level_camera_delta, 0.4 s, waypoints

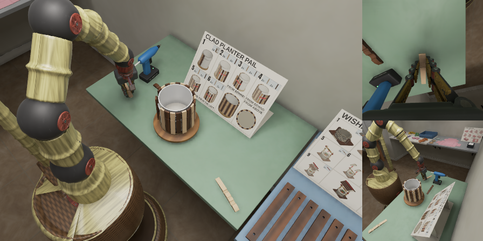R -254 970 817, -11 97 20, -89 0 -45, 19. Base. Camera 1001, 0 83 55, 100 0 0

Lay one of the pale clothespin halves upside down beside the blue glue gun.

R500504501491500495513 B500500500
